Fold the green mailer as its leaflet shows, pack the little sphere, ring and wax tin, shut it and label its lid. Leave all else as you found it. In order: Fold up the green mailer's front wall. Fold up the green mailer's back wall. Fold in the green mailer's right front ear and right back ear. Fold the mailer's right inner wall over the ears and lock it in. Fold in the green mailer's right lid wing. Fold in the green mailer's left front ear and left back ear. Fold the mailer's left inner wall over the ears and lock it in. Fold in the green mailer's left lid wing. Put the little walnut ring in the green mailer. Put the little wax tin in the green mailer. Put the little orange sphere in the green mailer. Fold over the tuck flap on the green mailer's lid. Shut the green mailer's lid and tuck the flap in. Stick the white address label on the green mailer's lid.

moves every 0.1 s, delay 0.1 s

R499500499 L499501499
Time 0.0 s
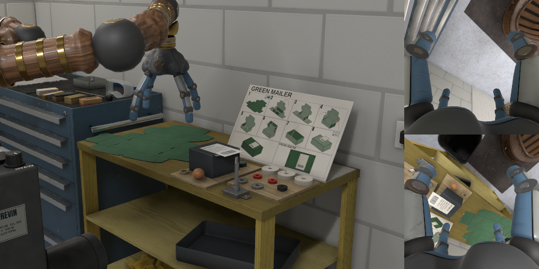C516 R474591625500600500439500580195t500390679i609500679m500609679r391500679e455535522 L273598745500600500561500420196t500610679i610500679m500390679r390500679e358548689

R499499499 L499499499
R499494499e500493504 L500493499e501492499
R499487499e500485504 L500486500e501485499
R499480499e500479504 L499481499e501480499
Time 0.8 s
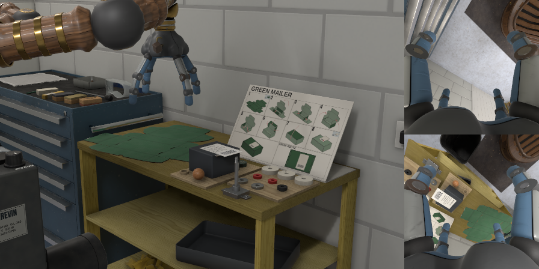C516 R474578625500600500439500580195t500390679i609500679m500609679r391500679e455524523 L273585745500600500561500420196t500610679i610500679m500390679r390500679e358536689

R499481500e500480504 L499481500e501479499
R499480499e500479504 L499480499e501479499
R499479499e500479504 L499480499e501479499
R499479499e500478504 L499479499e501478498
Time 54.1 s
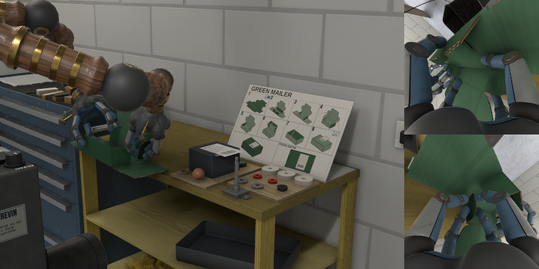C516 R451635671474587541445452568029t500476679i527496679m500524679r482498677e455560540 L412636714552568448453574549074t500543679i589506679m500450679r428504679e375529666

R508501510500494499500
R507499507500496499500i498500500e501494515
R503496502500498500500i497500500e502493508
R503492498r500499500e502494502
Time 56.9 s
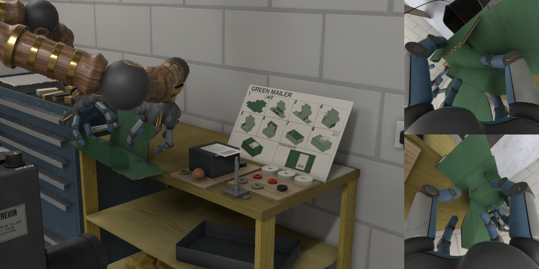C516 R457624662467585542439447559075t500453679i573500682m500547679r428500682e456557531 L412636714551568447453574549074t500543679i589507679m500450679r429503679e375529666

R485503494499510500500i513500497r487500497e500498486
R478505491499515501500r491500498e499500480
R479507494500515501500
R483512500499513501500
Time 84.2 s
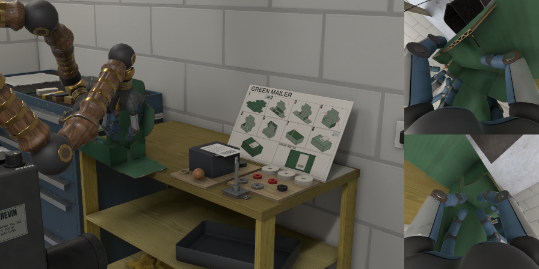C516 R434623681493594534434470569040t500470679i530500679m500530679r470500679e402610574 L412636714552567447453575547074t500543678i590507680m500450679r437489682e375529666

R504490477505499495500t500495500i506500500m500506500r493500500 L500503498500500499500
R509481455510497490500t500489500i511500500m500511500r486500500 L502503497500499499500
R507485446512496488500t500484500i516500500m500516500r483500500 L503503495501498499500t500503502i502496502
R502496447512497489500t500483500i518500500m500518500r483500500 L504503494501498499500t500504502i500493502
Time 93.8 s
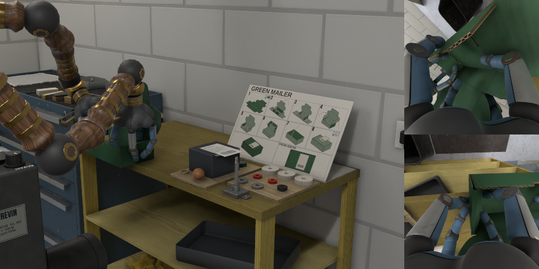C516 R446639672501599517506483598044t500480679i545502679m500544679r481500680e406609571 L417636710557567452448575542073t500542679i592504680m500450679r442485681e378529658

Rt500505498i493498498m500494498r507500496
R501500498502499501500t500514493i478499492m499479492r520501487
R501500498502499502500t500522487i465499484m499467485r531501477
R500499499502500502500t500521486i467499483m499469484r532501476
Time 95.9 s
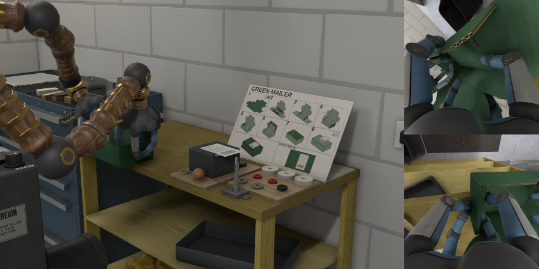C516 R447640672495597524506476597014t500491674i524502672m501524673r490499675e405610568 L418636710557567452448575542074t500543679i592505680m500450679r443485681e378529658

R506500506501497501500 L503503503
R504499504501498500500m496482489
Ri487497493
hold
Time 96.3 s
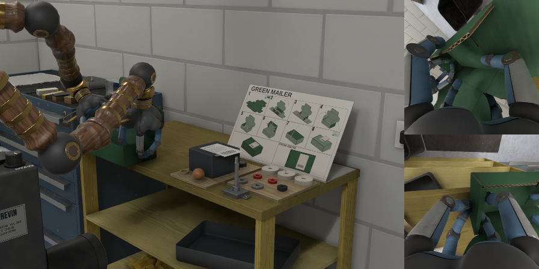C516 R450640674493597524502476597014t500491674i524502673m501524673r490499675e408608570 L419636711558566452448575541074t500543679i592504680m500450679r442485681e377530659

Rm495482489
R499500500t500497499i506500499m500505499r504501497
Rt500490500m500506499r494501500
Rt500489501i506499499m500506499
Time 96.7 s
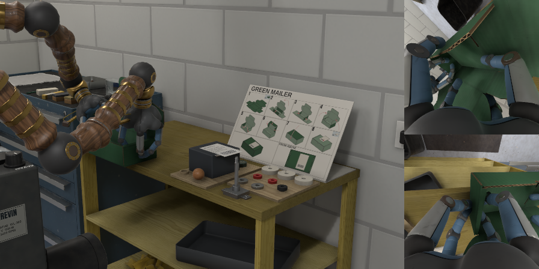C516 R449640674494597524502476597015t500490674i525502672m501525673r490499675e408608570 L419636711558566452448575541074t500543679i592504680m500450679r442485681e377530659

Rt500486503i506498499m499506499r493501500
Rt500483505i506497499m498506499r493502501
Ri506497499m498506499r493503500
Ri506497499m499507500r493501501
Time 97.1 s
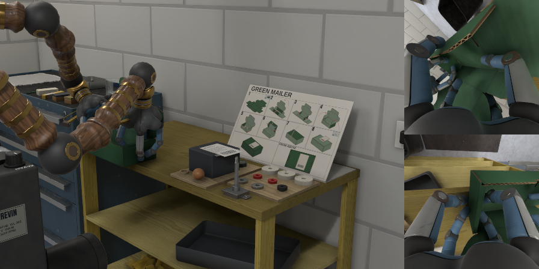C516 R449639674493597525501476597040t500473677i533502671m501532671r483500675e408608570 L419636711557566452448575542074t500543679i592504680m500450679r442485681e377530659

Ri507497499m499509500r491499501
Ri508497501m500510502r490499503
Ri506498502m500510503r489499503
Ri501499503m500506504 Lt500502499i501501500
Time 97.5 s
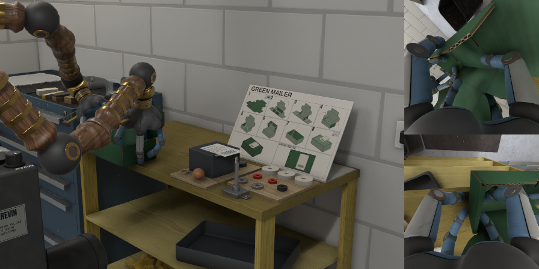C516 R449639674493597525501475597055t500465679i541501670m500540671r473500677e408608570 L419636711557566452448575542074t500543679i592504680m500450679r441485681e377530659

Ri494501502m500499503 Lt500503498i501501501
Lt500504498i500502502
Ri492502498m500489496 Lt500506499i496503502
Ri490502495m500493496 Lt500507502i490504503
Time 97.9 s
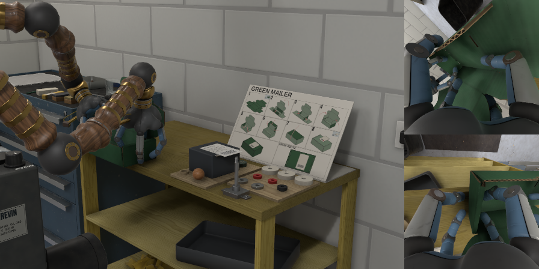C516 R449639674493597525501475597059t500465679i541502674m501544675r466500679e408608570 L419636711557566452448575541074t500543677i597504680m500450679r442484681e377530659

R499499499m500496497 Lt500508504i486504503
R498492499500502501500i492500495
R497485499500503503500i495498497m500501501 Lt500501502i496500499
R499479499502501508500i499496500 Lt500501503i500499498
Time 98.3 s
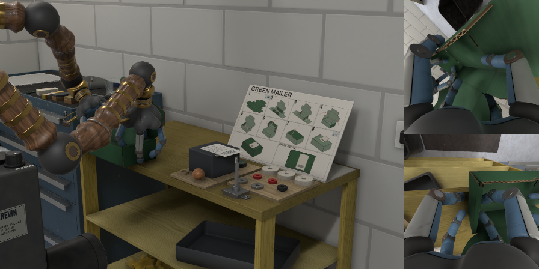C516 R449638674493597525503475597052t500465679i534504670m501537671r465500679e408608570 L419636711557566452448575542075t500544677i594506682m500450679r442484681e377530659

R503476498504500512500i505494503 Lt500502504i502499498
R507480496506500513500i509493504m500501500 Lt500505504i499500498
R509486493506499512500i512495505 Lt500509503i493501500
R509492492504499507500t500500499i505501502m499502500 Lt500513502i487502502
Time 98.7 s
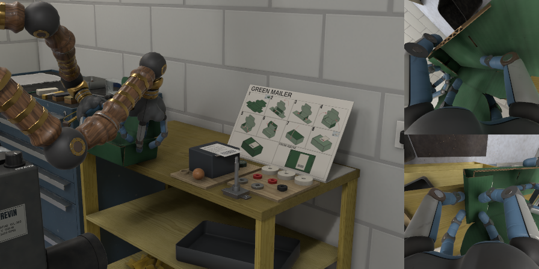C516 R450629673479593530508471595053t500465679i537499671m501538672r465500679e412605572 L419636711557567452448575542071t500541680i598504679m500450679r441484681e377530659

R507498492i499505500m498502500
R503503495i495505498
R501506498m498501500
R500509500m499500500
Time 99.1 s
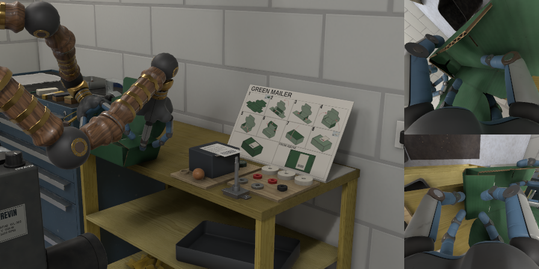C516 R453627670473591533509468594054t500465678i540501673m500539672r465500679e413604570 L419636711557566452448575542074t500543679i594505680m500450679r441485681e377530659

R499510500t500500501m500499500
R499507500m501498500
Rm501497500
Ri499500500m501497500
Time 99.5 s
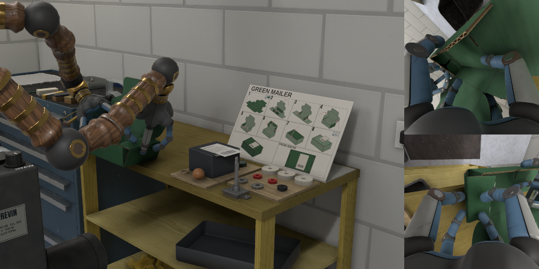C516 R453630670473590533509468594054t500465679i538502672m500539672r465500679e413605569 L419636711557566452448575541074t500543679i593505680m500450679r441485681e377530659

Ri498500500m501498500
Rm501500500
Rm500502500
R499503500i498501499m499504500
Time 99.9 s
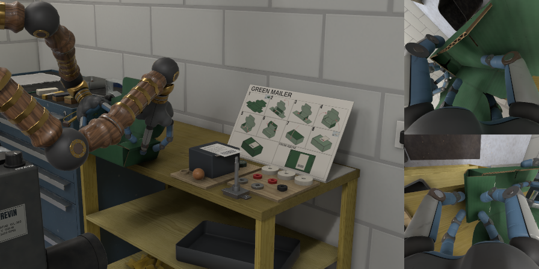C516 R453630670473590533509468594051t500465679i538502672m502536672r465500679e413605570 L419636711558566452448575541074t500543679i593505680m500450679r441485681e377530659

R499504500m497506500
R499505500m497506501
R499506500i498499501m497505501
Ri499497502m497503501
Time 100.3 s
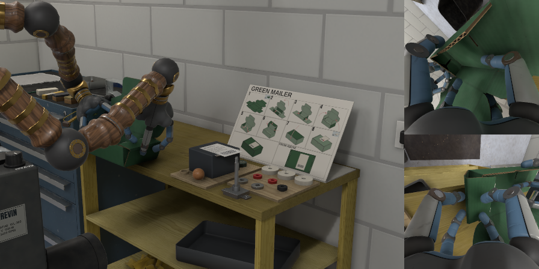C516 R453631670473590533509468594055t500465679i537504671m500540672r465500679e413605569 L419636711558566452448575541074t500543679i593505680m500450679r441486681e377530659

Ri499495503m497500502
Ri499493503m498498502
hold
R499506500500501500500i501499500m501498499
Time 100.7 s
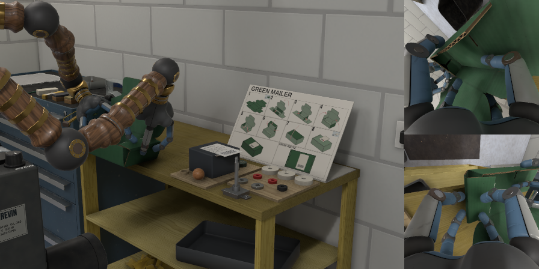C516 R453630670472590533509468594055t500465679i537503672m500540673r465500679e413605569 L419636711558566452448575541074t500543679i593505680m500450679r441486681e377530659

R499506500506500505500i500500499m500500499
R499505499512499510500t500499500i500501500m500502500r499500500
R499501499514499509500t500498500i501501500m499503500r498500500
R498496499512499504500t500497500i502501501m499504501r497500500
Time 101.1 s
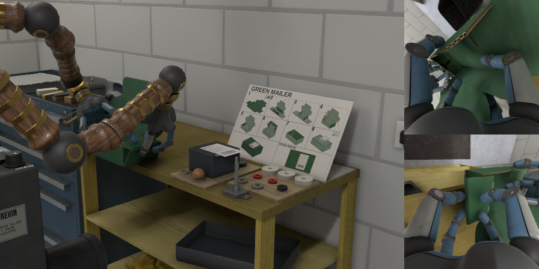C516 R453631671463582543512458590056t500465679i537503672m500540673r465500679e412607568 L419636711558566452448575541074t500543679i593505680m500450679r441485681e377530659

R493492501511499496500t500497500i503500500m499504500r497500500
R488490502510499489500t500497500i503500501m500504501r496501500
R485490503508501486500i501500500m500502500
R485491503507502484500i499500500m500499500
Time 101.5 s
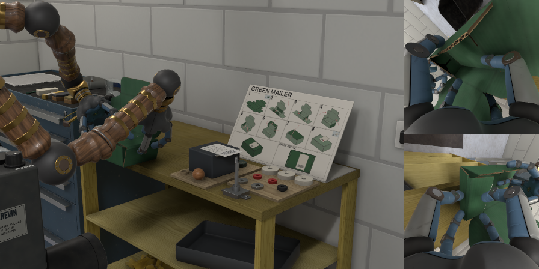C516 R450627671470577556507444582064t500461679i540503672m499544673r460499679e406612563 L419636711557566452448575541074t500543679i593505680m500450679r442485681e377530659

R485494503507502484500i497500499m500497499
R487495502506502485500t500499500i497500500m500497500
R492498502503501491500i496500500m500496500
R496500501501500497500i496500500m500496500 Lt500503500i498499502
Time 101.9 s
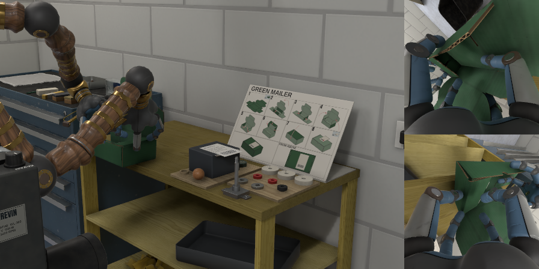C516 R445624673489577563495436577063t500459680i538503672m499542673r459500679e394619558 L419636711557566452449575542074t500543679i593506680m500450679r442485681e377530659

Ri496500500m500495500 Li498497502
Rm500495500 Lt500504499i496497503
Rt500501499m500496500 Lt500507501i491496504
Lt500509502i487497503
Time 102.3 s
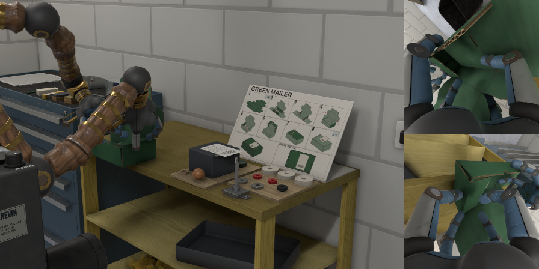C516 R445624673490577563494436577058t500459680i534503672m499537673r459500679e393620557 L419636711557566452449575542073t500542677i596505681m500450679r443484681e377530660

Rr506500501 Lt500510504i485498502
hold
Rt500501500r514500495 Lt500502502i499501499
Rr514500495 Lt500503502i501503498
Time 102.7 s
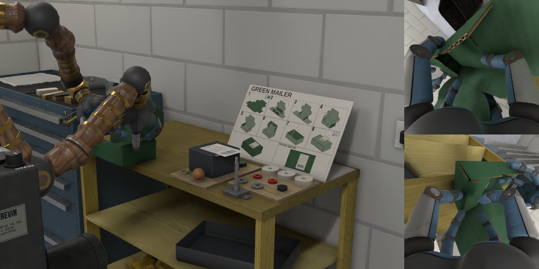C516 R445624673490577563495436577056t500459679i533503672m499535673r463500680e393620557 L419636711557566452449575542074t500543678i592504682m500450679r443485681e377530660

Rr514500494 Li502504497
Rr513500493 Lt500506503i500504498
Rr513500493 Lt500508503i494504500
Rr513500493 Lt500511503i487502502
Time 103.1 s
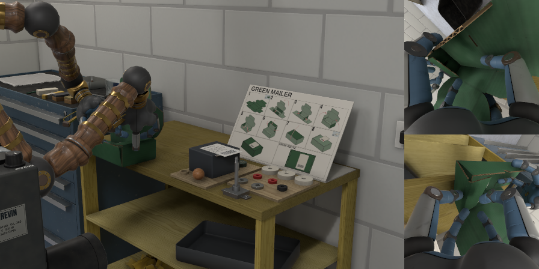C516 R445624673489577563495436577056t500459679i533503672m499535673r481500672e393620557 L419636711557567452448575542073t500542679i599507678m500450679r443484681e377530659

Rr512500492
Rr512500492
Rr512500491
Rr511500491
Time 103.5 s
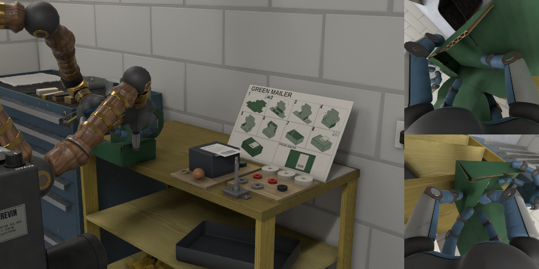C516 R445624673490577563495436577056t500459679i533503672m499535673r495500663e393620557 L419636711557567452448575542074t500543679i594507679m500450679r443485681e377530659

Rr511500490
Ri507497504m501509504r506500499
Ri510497504r510500489
Ri510497504m501509504r509500489
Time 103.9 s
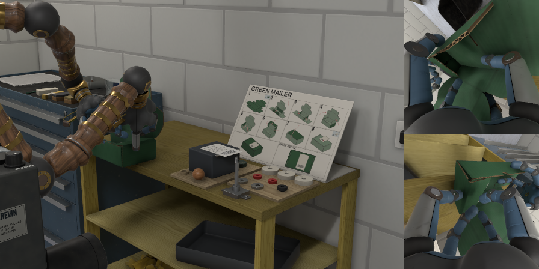C516 R445624673490577563495436577060t500459679i537502674m500539675r507500655e393620557 L419636711557567452448575542074t500543679i594507679m500450679r443485681e377530659

Ri508499504m500506503r509500489
Ri506499503r508500488
Rr508500488
Rr507500488
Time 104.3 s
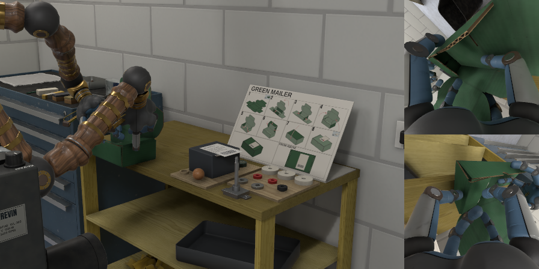C516 R445624673490577563495436577068t500459679i546500679m500546679r518500640e393620557 L419636711557567452448575542074t500543679i594507679m500450679r443485681e377530659

Rm500501500r507500488
Rr506500488
Rr504500490
Rr502500492
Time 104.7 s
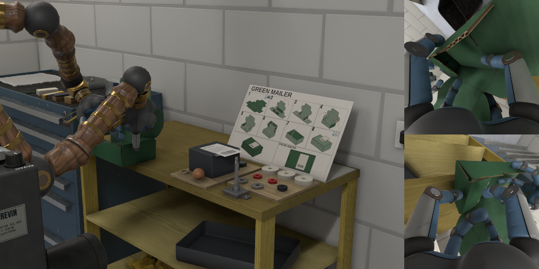C516 R445624673490577563495436577069t500459679i547500679m500547679r526500625e393620557 L419636711557567452448575542074t500543679i594507679m500450679r443485681e377530659

Rr500500494
Rr500500495
R499501501498501501500r499500495
R500508504488503505500r499500495
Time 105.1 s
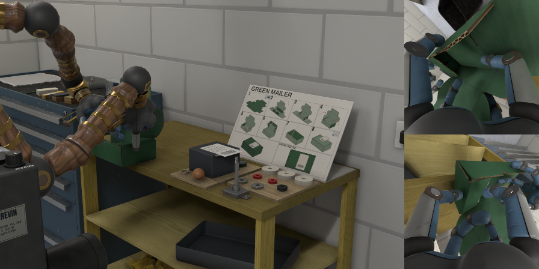C516 R445624673489577563495436577069t500459679i547500679m500547679r527500618e393620557 L419636711557567452448575542074t500543679i594507679m500450679r443485681e377530659

R500514506478504509500e537474528
R499515506475505507500e536472530
R499512504479504502500
R498510502484503497500i500501500
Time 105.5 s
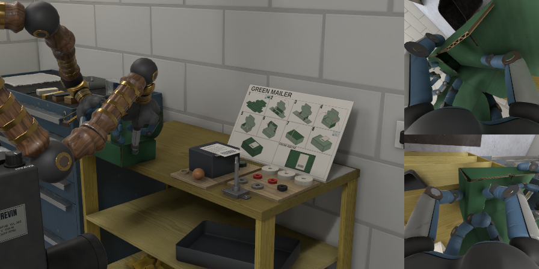C516 R446630674485591539505462592068t500460679i547500679m500547679r526500613e404612566 L419636711557567452448575542074t500543679i594507679m500450679r443485681e377530659

R498508501487502493500
R498507501488502491500
R500507501489502490500i499499501
R502507501490501490500i499498501 L499503500
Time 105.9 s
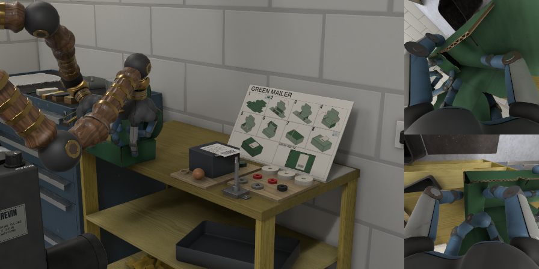C516 R446633674495598520506480598068t500460679i548501679m500547679r526500613e407607573 L419636711557567452448575542074t500543679i594507679m500450679r443485681e377530659

R502506502491501491500i498497501
R501503501494501494500i497497500
R500501500i497498499
Ri497499497
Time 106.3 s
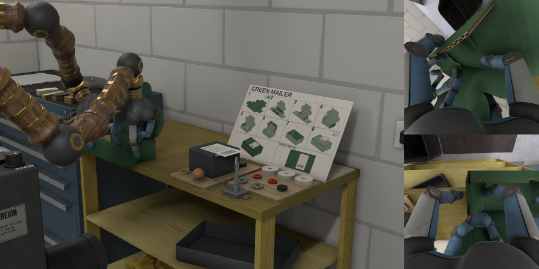C516 R447635675506599509506490599068t500460679i547499680m500547679r526500613e408605577 L419636711557567452448575542074t500543679i594507679m500450679r443485681e377530659

Ri498500498
Ri499501498m499500501
Ri501502499m498500501
Rt500508503i494501502m499494502
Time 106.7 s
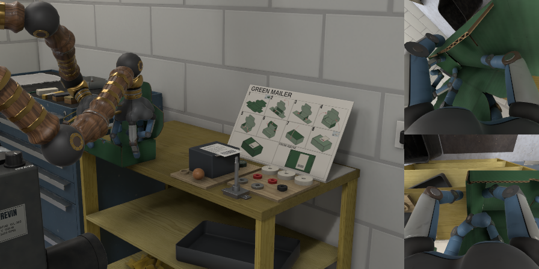C516 R447635675506599509506490599068t500460679i546500678m500548679r526500613e408605577 L419636711557567452448575542074t500543679i594507679m500450679r443485681e377530659

Ri494500502
Rt500508502m501494501
Rt500510500i494499501m501494501
Rt500512499i494498501m501494501
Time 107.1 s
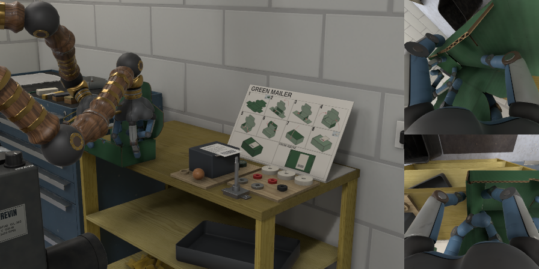C516 R447635675506599509506490599054t500468682i543501680m500542681r526500613e408605577 L419636711557567452448575542074t500543679i594507679m500450679r443485681e377530659

Rt500513498i494497501m500493501
Rt500514496i493497501m500493501
Rt500517494i493497501m500493501
Rt500518493i493498501m500493501
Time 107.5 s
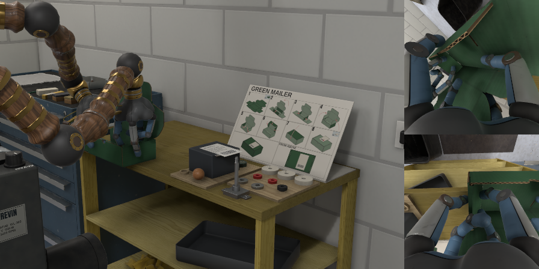C516 R447635674506599509506490599035t500480681i538499682m500535683r526500613e408605577 L419636711557566452448575542074t500543679i594507680m500450679r443485681e377530659

Rt500520490i493499500m500493500
Rt500520489i493501500m500492499 Lt500502500i498498502
Rt500517488i493502500m500491498 Lt500503499i496496503
Rt500513490i493503500 Lt500504500i493496504
